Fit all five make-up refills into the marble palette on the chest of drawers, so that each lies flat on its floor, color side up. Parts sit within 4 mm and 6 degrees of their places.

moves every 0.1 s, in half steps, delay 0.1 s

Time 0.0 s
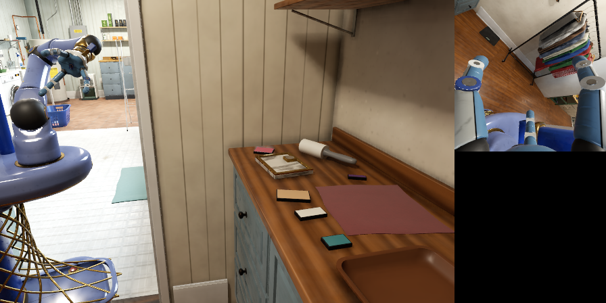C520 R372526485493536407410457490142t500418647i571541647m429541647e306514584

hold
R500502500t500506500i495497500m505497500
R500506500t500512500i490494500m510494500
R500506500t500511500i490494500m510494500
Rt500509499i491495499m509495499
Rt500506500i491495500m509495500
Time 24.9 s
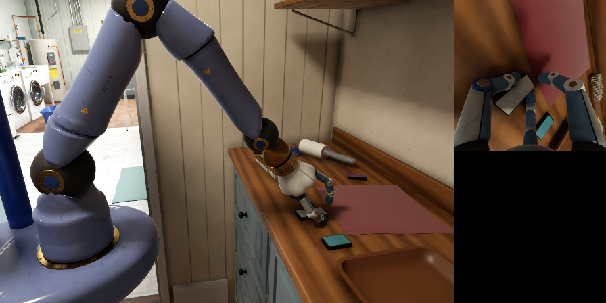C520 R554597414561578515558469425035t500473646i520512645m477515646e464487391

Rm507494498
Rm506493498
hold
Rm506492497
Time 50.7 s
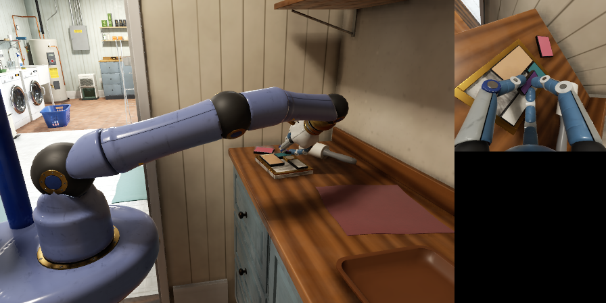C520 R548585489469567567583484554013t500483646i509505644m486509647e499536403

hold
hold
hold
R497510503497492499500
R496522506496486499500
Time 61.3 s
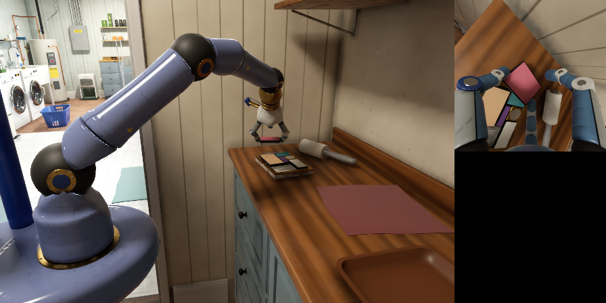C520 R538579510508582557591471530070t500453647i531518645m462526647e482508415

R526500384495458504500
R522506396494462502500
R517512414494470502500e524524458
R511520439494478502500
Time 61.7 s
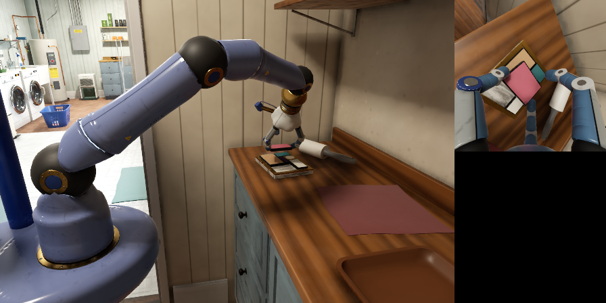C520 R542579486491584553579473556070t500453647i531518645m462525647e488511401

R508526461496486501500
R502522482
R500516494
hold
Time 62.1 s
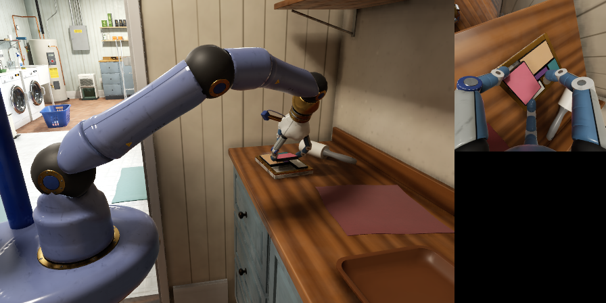C520 R543583477485585550572475565070t500453647i531518645m462525647e490514396

R500502500m506489499
hold
hold
R500500500
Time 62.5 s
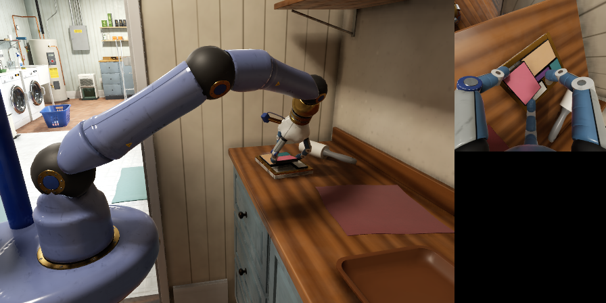C520 R543584477485585550572475565070t500453647i531518645m461525647e491515396

hold
hold
R499506498499498498500
R499514498501496496500
R499516498
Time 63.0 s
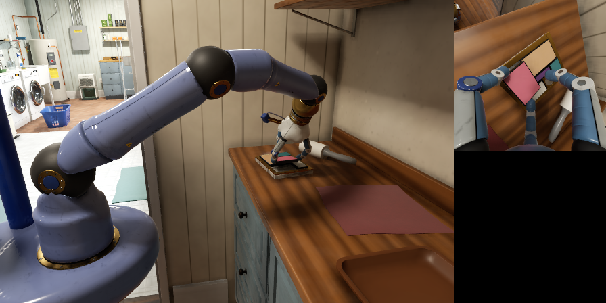C520 R543585477485586549572475565070t500453647i531518645m460525647e491515396

R498512501
R498510501
R500508500
R504504501
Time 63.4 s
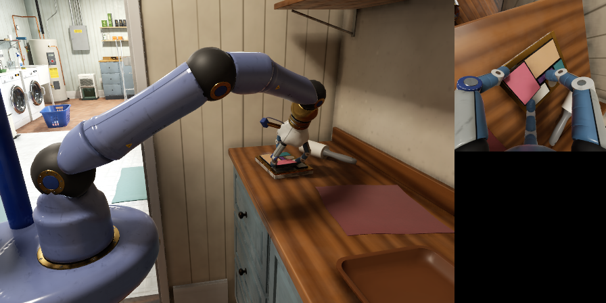C520 R543588477486586550570474566070t500453647i531518645m460525647e491515396

R507500502
R505500503
R501500504
R499502504
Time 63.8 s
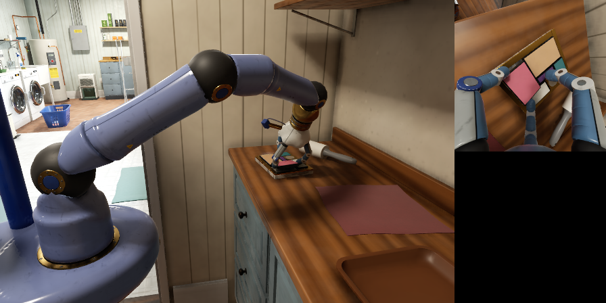C520 R544589477485586550570474566070t500453647i531518645m460525647e492516396

R499502504
R497502505
R498502507t500507499m506493499
Rt500502500m502498500
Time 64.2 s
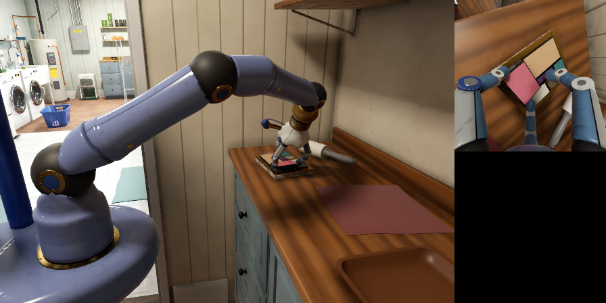C520 R544589478486586550570474566070t500453647i531518645m460524647e492517397

Rt500499500m499500500
Rt500499500i501501500m499501500
Rt500498500i502501500m498501500
Rt500498500i503502500m498501500
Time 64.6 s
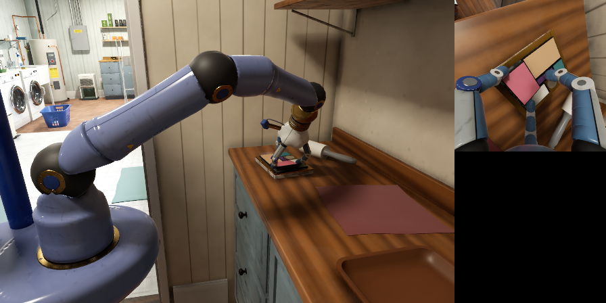C520 R544589479486586549570474566073t500451647i531518645m459525647e492517397

Rt500496500i507504500m496502500
Rt500498500i511506501m497501500
Rt500500499m499500500
Rt500501500m499499500
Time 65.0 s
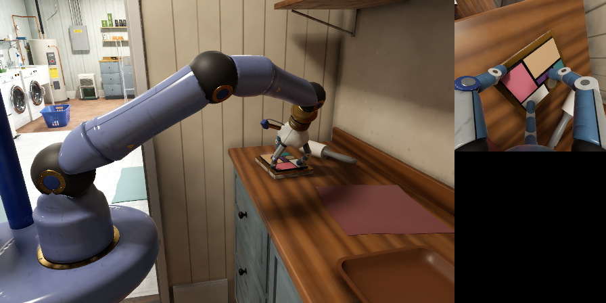C520 R543589479486586550570474566082t500447647i538522646m456527647e492517397

Rt500501500
hold
Rm499498499
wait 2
R500498500
hold
R500496500m500501500
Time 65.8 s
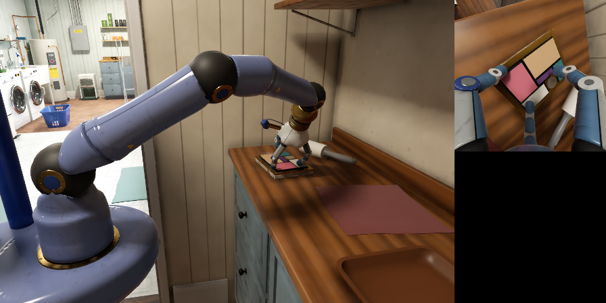C520 R544589479486586550570474566085t500449647i543525646m456525646e492517397

hold
Rm500501501
R500498500
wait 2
R500486500
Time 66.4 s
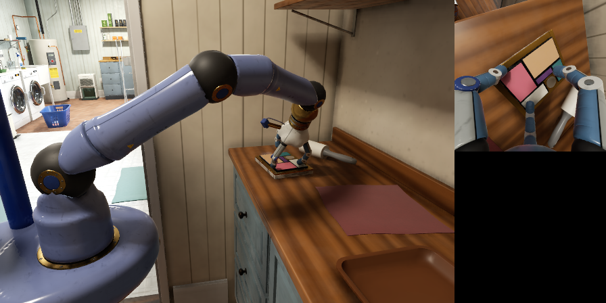C520 R544589479486586550570474566086t500449647i543525646m455526647e492516397

R499468498
R497446497
R493430492503500501500t500497500i503502500m498501500
R481418475512500504500t500492500i508505500m493504500
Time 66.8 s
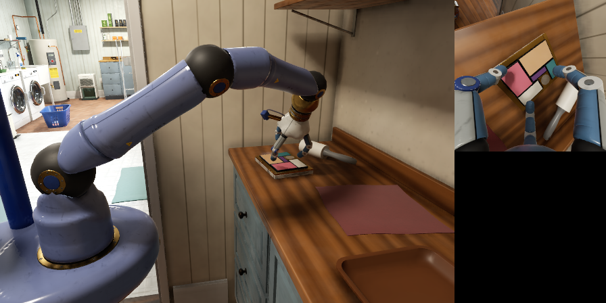C520 R543582478486586550570473566086t500449647i543525646m455526647e490514397

R468418454522502508500t500490500i510506500m491506500
R460432444527500510500t500492500
R461450446527500510500
R470468455522500508500
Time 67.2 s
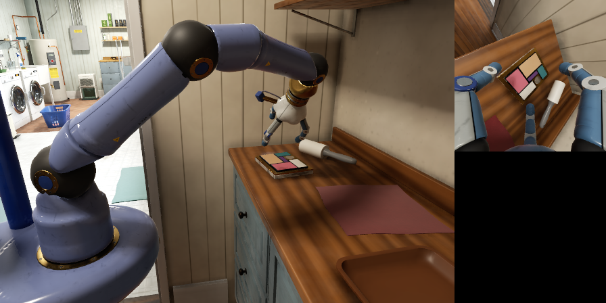C520 R536565470483576562572467561106t500439647i553531647m447531647e484505385

R477480468515498506500e487496449
R489492485508498504500
hold
R500500500
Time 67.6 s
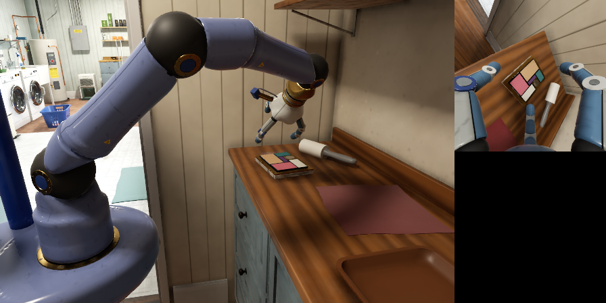C520 R532561464481570569573464558108t500438647i554531647m446531647e480502374

hold
hold
hold
hold
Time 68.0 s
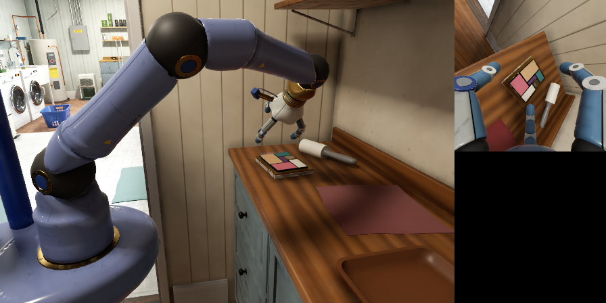C520 R532561464480570569573464558108t500438647i554531646m446531647e480502374

hold
hold
hold
hold
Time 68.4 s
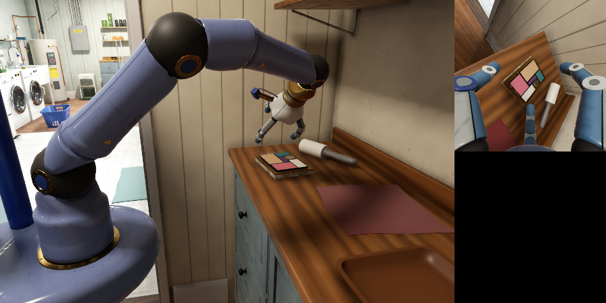C520 R532561464480570569573464558108t500438647i554531646m446531647e481502374

done
